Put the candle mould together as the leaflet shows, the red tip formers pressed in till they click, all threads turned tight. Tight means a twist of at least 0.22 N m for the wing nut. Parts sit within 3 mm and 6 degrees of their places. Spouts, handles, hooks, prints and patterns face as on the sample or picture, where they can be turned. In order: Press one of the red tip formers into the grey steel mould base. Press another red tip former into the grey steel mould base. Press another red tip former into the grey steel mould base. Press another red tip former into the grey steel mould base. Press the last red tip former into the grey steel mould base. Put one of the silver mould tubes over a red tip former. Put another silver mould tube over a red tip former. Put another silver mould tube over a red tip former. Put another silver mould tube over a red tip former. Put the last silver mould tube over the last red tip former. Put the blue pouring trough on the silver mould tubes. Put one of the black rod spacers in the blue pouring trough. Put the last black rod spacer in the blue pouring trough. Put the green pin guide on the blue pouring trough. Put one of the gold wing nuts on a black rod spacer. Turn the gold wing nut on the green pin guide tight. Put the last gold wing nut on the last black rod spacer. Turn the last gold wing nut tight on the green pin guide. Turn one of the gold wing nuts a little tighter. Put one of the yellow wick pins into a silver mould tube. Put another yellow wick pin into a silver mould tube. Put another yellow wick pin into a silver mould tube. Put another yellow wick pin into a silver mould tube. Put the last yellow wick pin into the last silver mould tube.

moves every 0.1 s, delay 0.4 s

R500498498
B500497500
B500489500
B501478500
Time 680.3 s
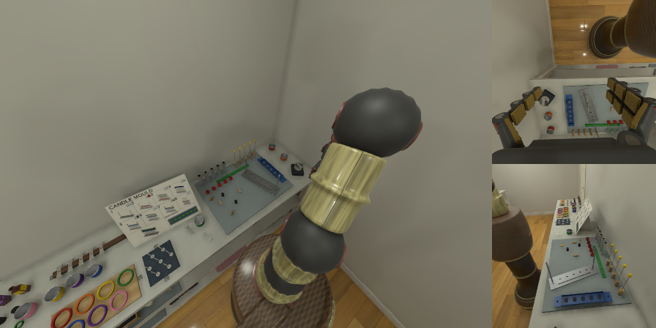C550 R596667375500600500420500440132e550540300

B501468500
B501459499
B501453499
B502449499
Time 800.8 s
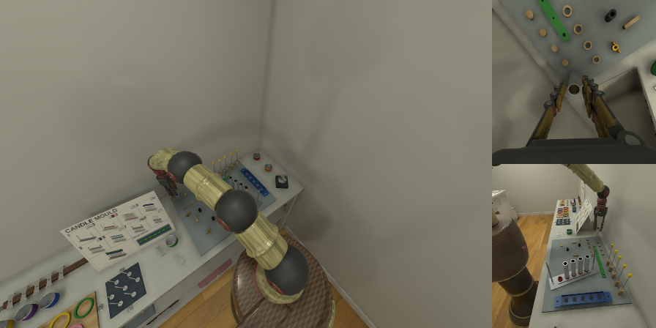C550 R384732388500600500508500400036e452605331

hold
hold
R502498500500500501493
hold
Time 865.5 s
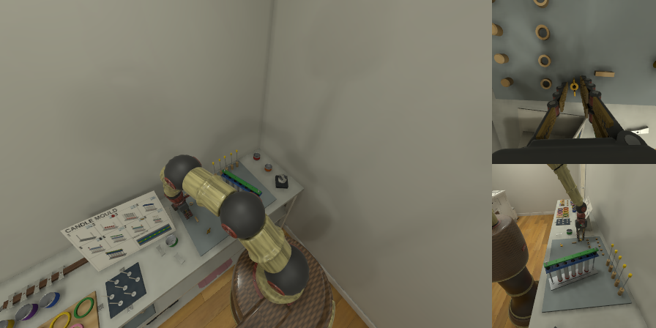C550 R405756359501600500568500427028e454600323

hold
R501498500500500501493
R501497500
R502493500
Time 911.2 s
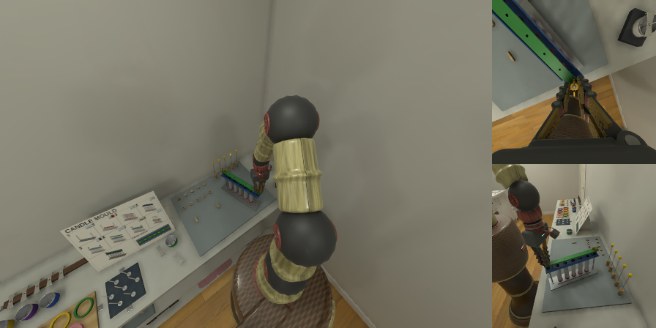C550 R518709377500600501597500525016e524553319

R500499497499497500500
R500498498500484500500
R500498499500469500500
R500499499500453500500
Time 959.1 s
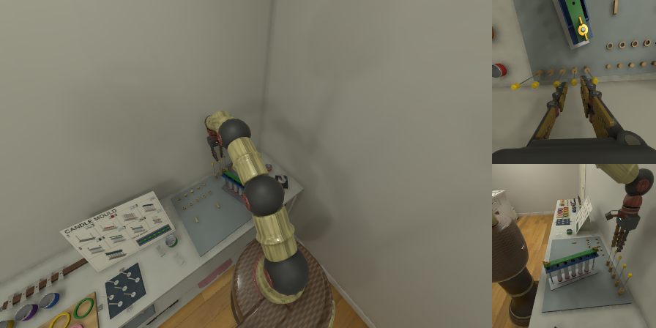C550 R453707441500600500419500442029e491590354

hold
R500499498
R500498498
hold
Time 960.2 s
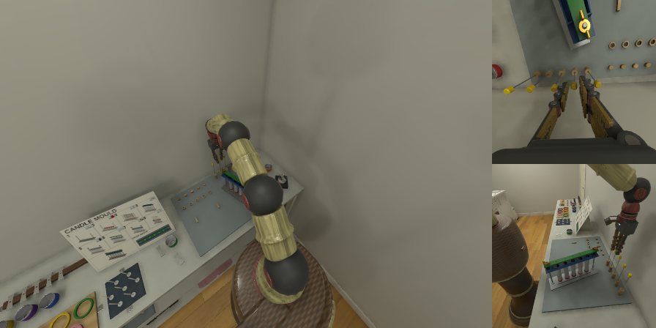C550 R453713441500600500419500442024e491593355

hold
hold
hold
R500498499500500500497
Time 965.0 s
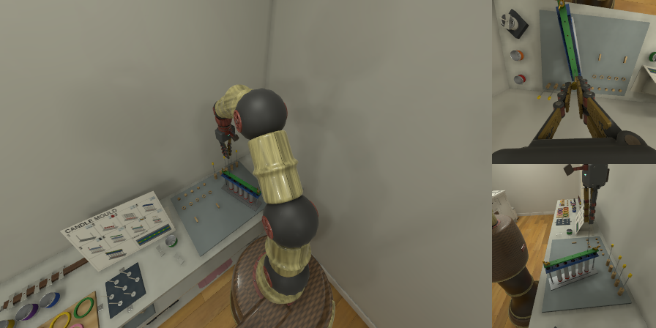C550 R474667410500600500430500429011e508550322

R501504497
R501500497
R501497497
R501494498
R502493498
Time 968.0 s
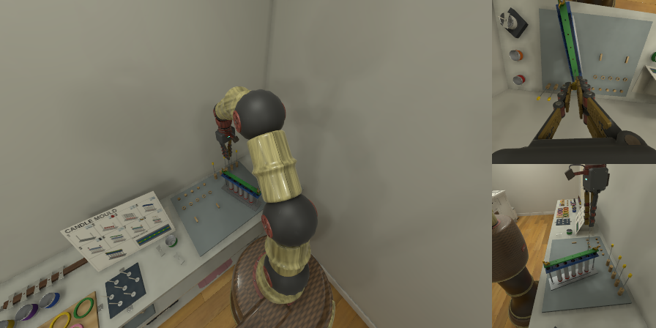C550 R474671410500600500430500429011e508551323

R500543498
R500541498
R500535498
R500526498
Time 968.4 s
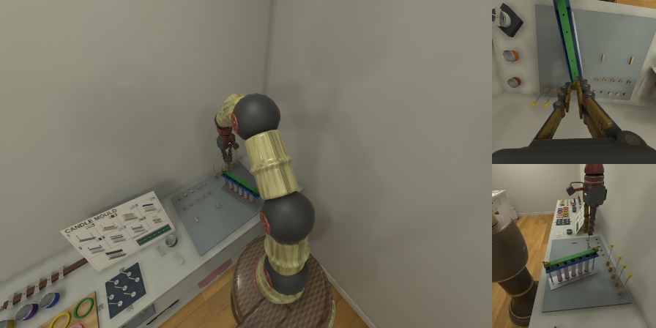C550 R474684410500600500430500429011e506555327

R500519498
R500516498
R500515498
R500515499
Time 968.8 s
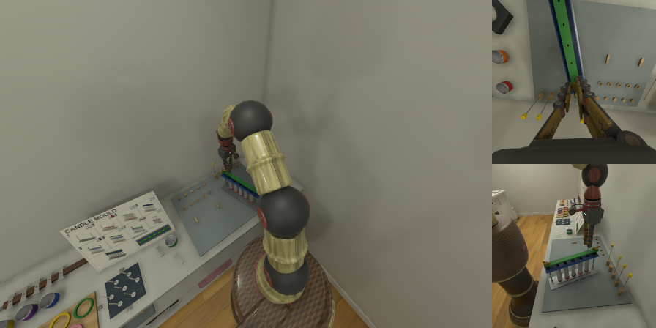C550 R474700409500600500430500429011e504563333

R500512499
R500509499
hold
hold
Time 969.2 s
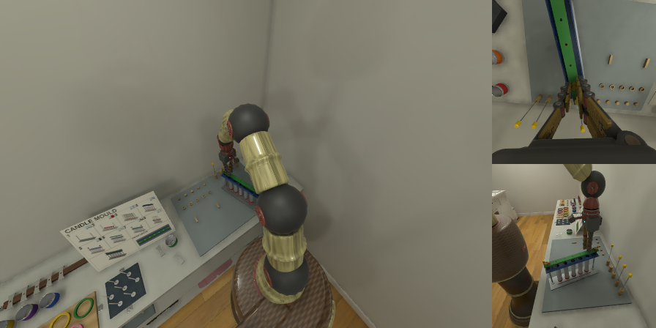C550 R474708409500600500430500429011e502567337

R501499499
R501494499
R501485499
R501476498
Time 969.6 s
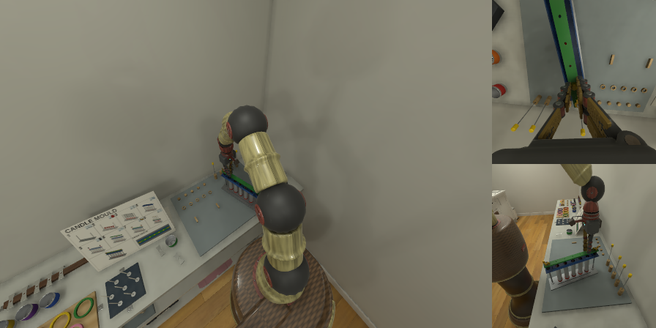C550 R473710410500600500430500429011e501569339

R501475498
R501481498
R501494499
R500504500
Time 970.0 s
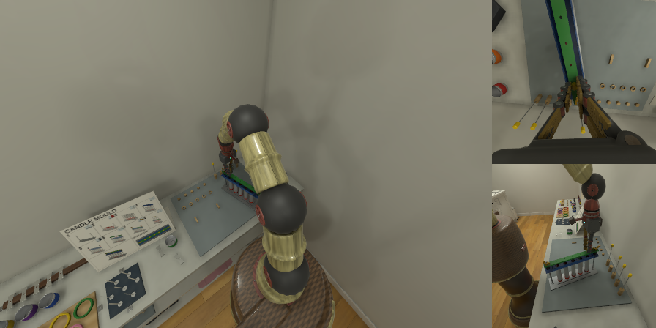C550 R474707409500600500430500429011e502568337

R500509499
R500509499
R500508498
R500508498
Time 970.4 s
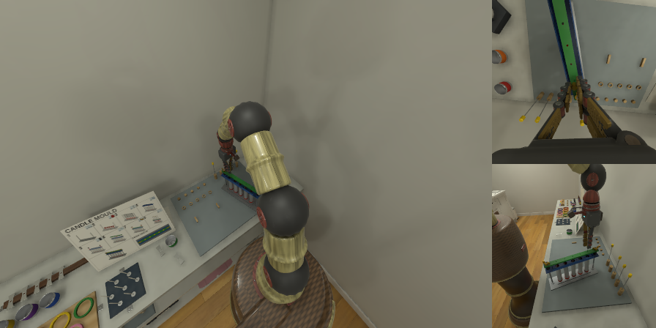C550 R474702410500600500430500429011e503564335

R500509498
R500509499
R500508499
R500506499
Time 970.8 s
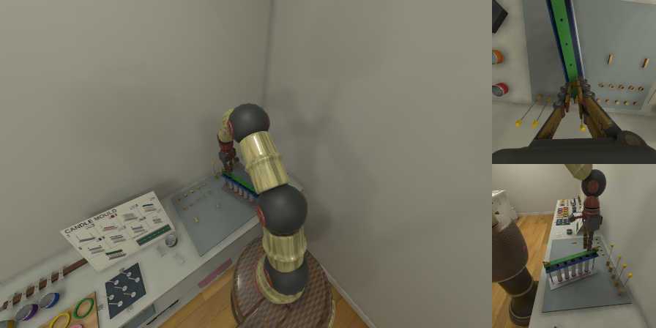C550 R474706409500600500430500429011e503566336

R501503498
hold
hold
R501500498500500500512
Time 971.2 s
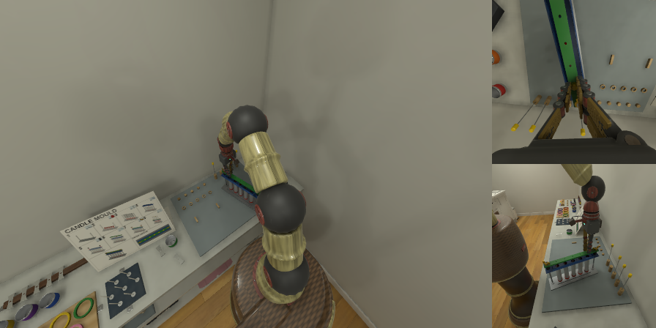C550 R473710409500600500430500429011e502569338

R501498498
hold
hold
hold
R500497499
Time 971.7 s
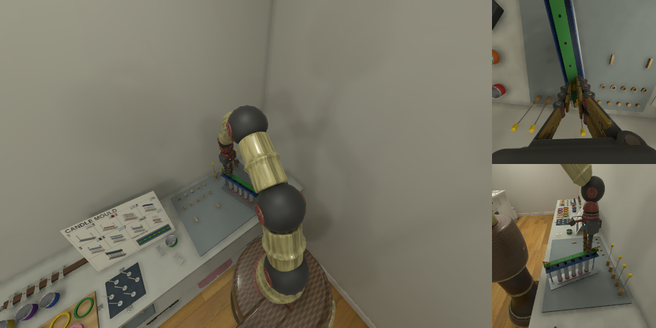C550 R473710410500600501430500429011e502569338

R500494499
R500489499
R500482499
R500476500
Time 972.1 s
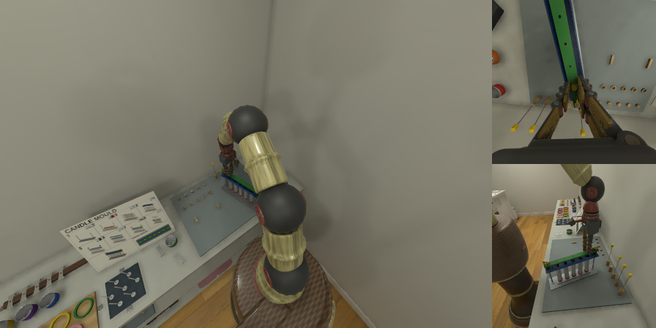C550 R474710409500600500430500429021e502569338

R495475503
R488478507
R477485515
R468492523
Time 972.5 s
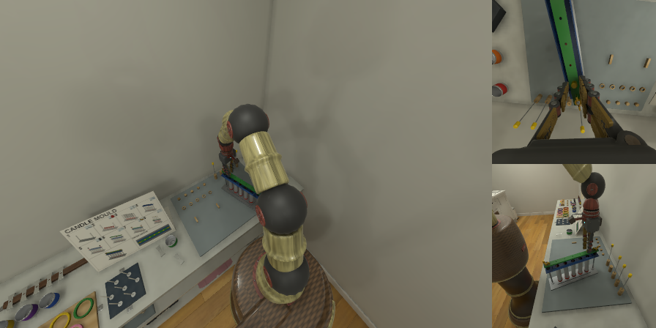C550 R474707409500600501430500429023e502567336

R461499528500501500500
R459502530
R460504528500501500500
R463506526
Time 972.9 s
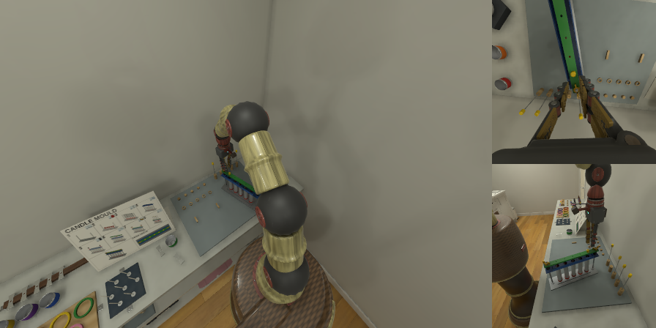C550 R468698413500600501430500429024e501565336

R470509521501501501500
R478511515
R488510508
R495508503
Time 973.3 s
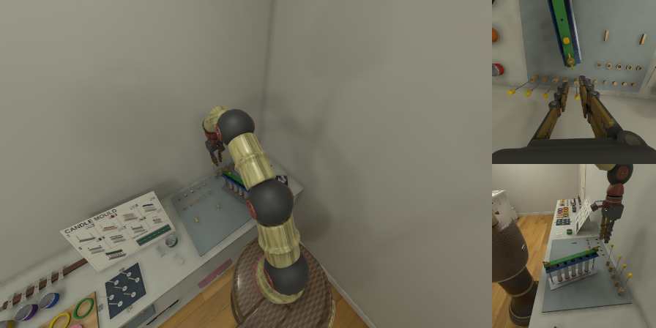C550 R453699425501600500429500430023e492576343

R500504500
hold
hold
hold
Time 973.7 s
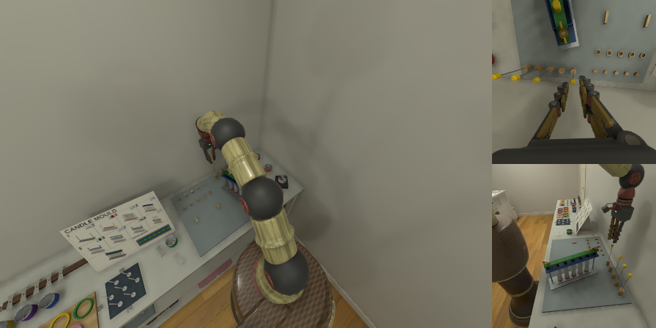C550 R443704432501600500428500430024e487586349

hold
hold
hold
R501501499
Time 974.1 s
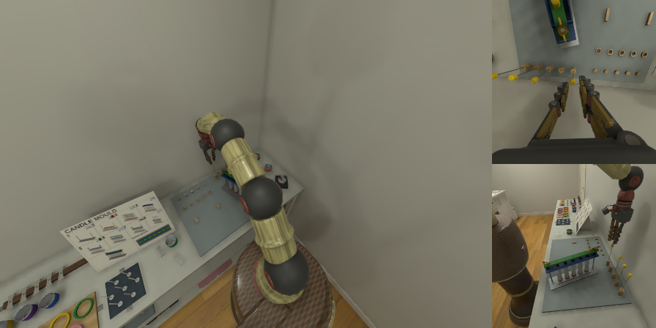C550 R442705432500600500428500430024e486587349

R502505500
R503511501
R502514501
R502513500
R501508499
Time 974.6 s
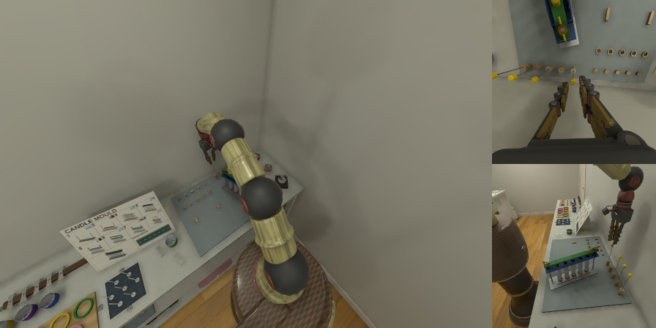C550 R442706433500600500428500430024e486587349

hold
hold
hold
hold
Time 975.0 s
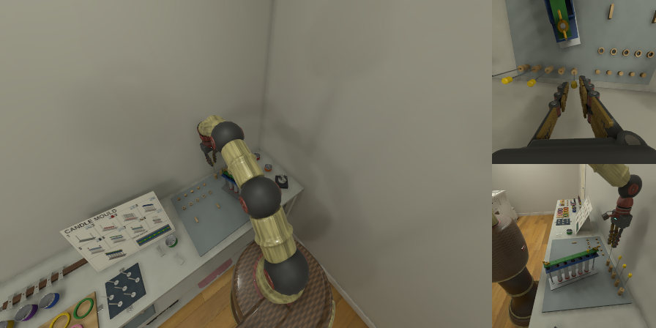C550 R443712433500600500428500430024e486591351

R501500499500500500485
hold
hold
R500498499
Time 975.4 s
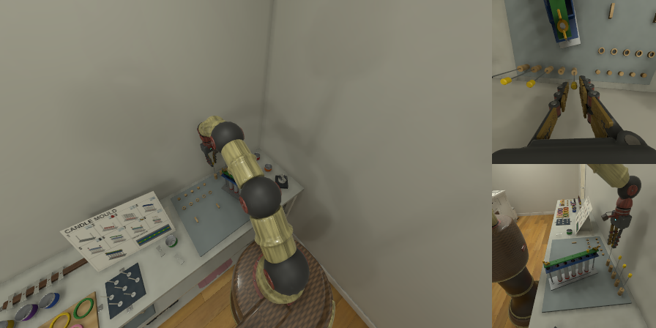C550 R443712433500600500428500430024e486591351

hold
hold
hold
hold
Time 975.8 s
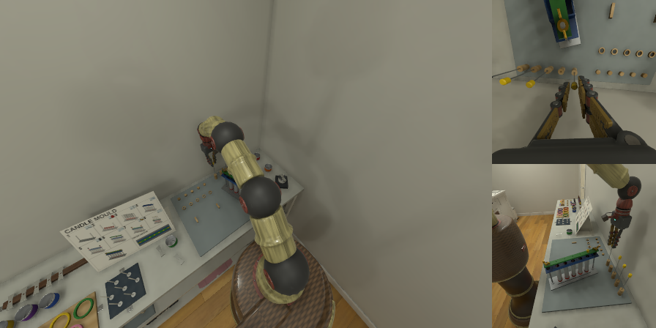C550 R443713433500600500428500430016e486591351

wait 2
R501494499
R501488499
R501480499
R501475498
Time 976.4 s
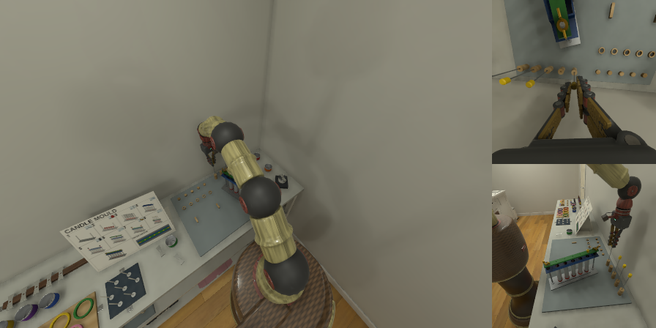C550 R443713433500600500428500430012e486591351

R501472498
R501472498
R500469499
R501465499
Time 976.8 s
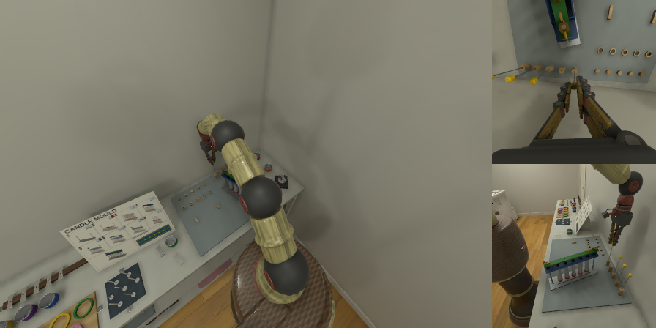C550 R443708433500600500428500430012e486589350

R502457498
R505449495
R509445492
R513445489
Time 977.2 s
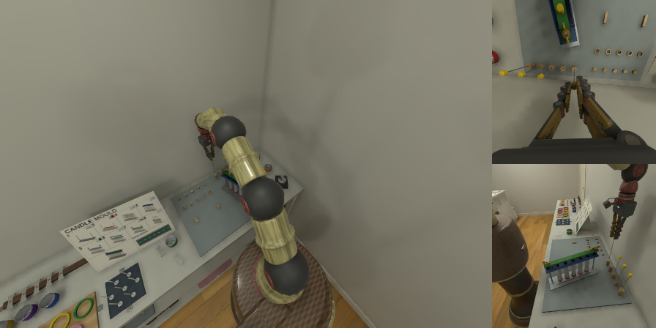C550 R443696433500600500428500430012e487583348

R519449485
R525454481
R534465475499501500500
R540475469
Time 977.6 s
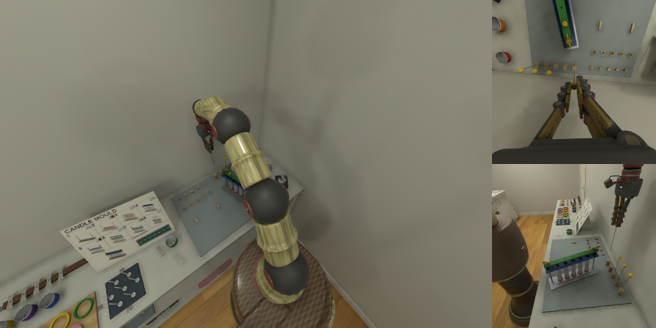C550 R445676431500600501428500430012e491573342

R544486466
R545492466
R544499466499501499500
R541504468
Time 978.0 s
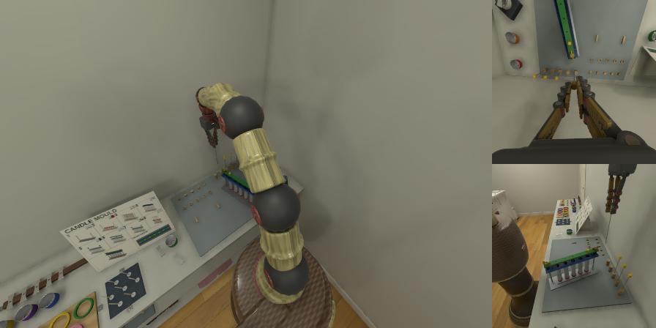C550 R456660423499600501428500431012e499560332

R533511474
R524515480
R514515489
R506511495
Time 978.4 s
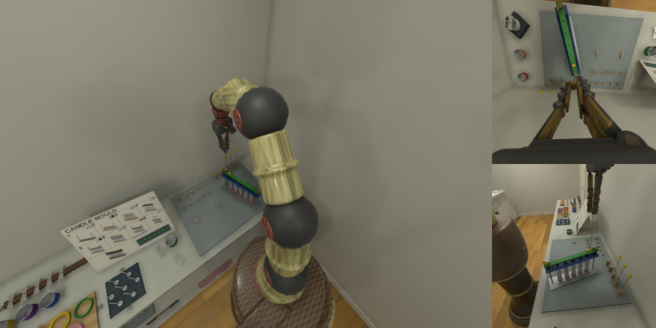C550 R473657410499600501427500432012e508549320

R502505498
hold
hold
hold
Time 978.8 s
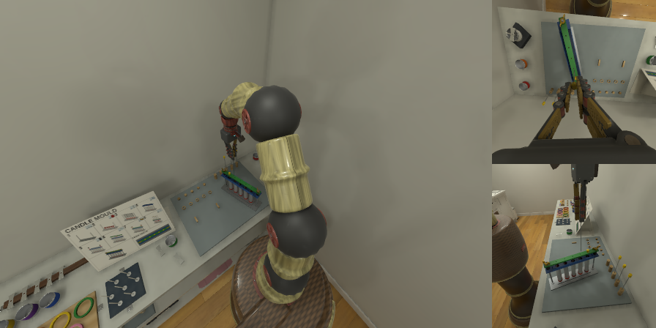C550 R482664403500600500427500432012e513546315

hold
hold
hold
hold
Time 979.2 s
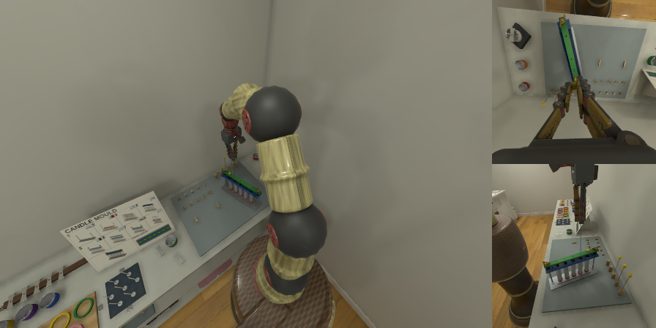C550 R482665403500600500427500432012e513546315

R500498499
hold
hold
R501501498
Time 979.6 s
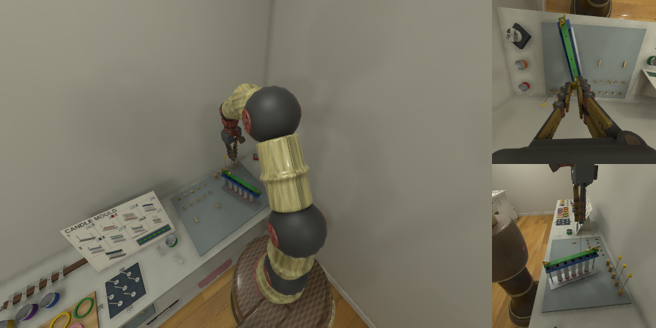C550 R482665403500600500427500432012e513546315

R502504498
R502506498
R502505499
R501504499
R501503499
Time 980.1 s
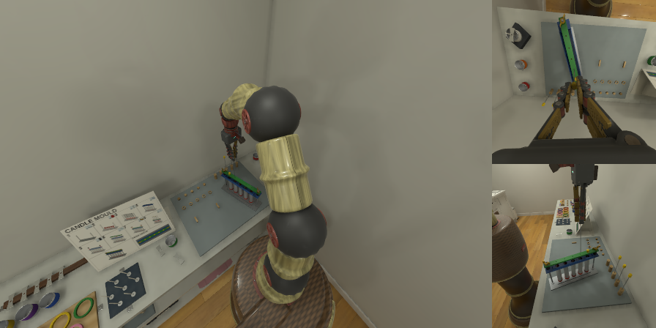C550 R482665403500600500427500432012e513546315

hold
hold
R500498498
hold
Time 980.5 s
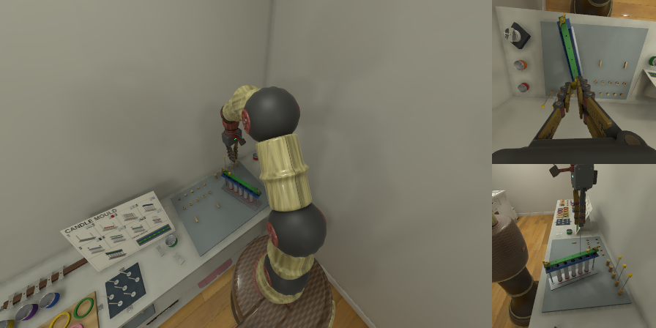C550 R483668403500600500427500432012e513547316

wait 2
R500503499
R500508499
R500518499
R501527499
R501537499
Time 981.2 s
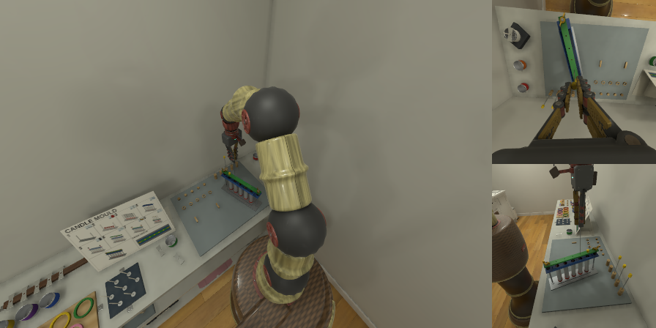C550 R483668403500600500427500432012e513547316

R500541499
R500543498
R500541498
R500535498
